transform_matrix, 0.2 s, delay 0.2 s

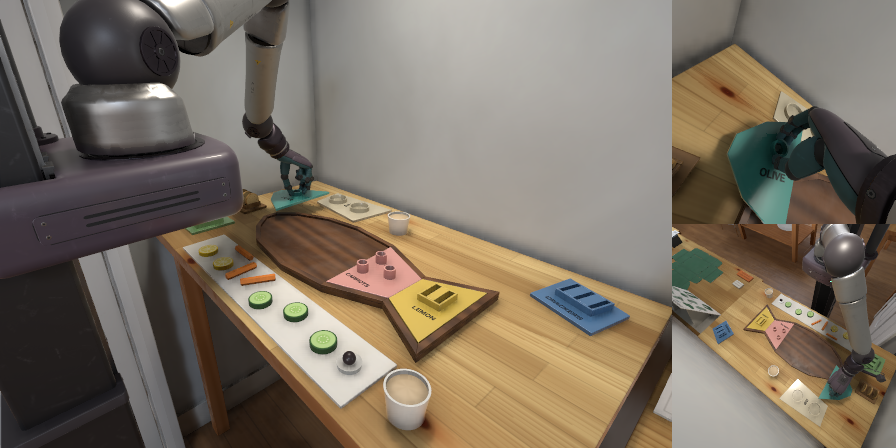R 521 370 69, -1 1 -100, 100 -2 -1, 22, tips 15 29 124, 23 66 125, 6 66 125, -10 42 57, -22 41 51. Base. Camera -48 -497 413, 58 70 -40, 76 -65 -2
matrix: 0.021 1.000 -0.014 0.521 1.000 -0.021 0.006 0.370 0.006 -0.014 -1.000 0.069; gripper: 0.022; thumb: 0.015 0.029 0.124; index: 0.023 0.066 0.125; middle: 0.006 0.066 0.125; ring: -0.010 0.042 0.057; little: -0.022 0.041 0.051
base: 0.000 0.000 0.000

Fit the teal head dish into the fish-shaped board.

matrix: 0.148 0.989 -0.026 0.453 0.989 -0.148 0.002 0.294 -0.002 -0.026 -1.000 0.074; gripper: 0.007; thumb: 0.017 0.050 0.116; index: 0.022 0.055 0.122; middle: 0.006 0.055 0.121; ring: -0.010 0.042 0.056; little: -0.021 0.042 0.050
